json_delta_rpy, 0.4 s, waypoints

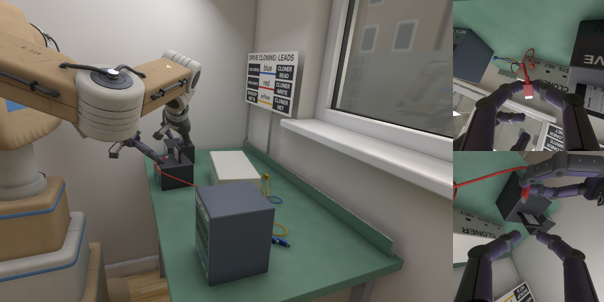R 440 -34 208, 8 71 -70, -63 58 51, 22, tips 0 -19 146, 0 19 147. L 390 -26 138, 71 -40 -57, 23 91 -35, 9, tips 0 12 145, 0 -14 146. Base. Camera 301 -818 446, 35 88 -33, 93 -36 4

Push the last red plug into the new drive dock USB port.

{"right": {"position": {"x": -17.2, "y": 76.9, "z": -52.2}, "rotation": {"roll": -4.7, "pitch": 3.1, "yaw": -5.4}, "grip": 0.17, "thumb": {"thumb_x": 0.0, "thumb_y": 0.1, "thumb_z": 0.0}, "index": {"index_x": 0.0, "index_y": -0.2, "index_z": -0.1}}, "left": {"position": {"x": -47.7, "y": 58.9, "z": -57.1}, "rotation": {"roll": 17.2, "pitch": 18.8, "yaw": 5.7}, "grip": 0.00, "thumb": {"thumb_x": 0.0, "thumb_y": -24.5, "thumb_z": -14.0}, "index": {"index_x": 0.0, "index_y": 36.0, "index_z": -22.4}}}
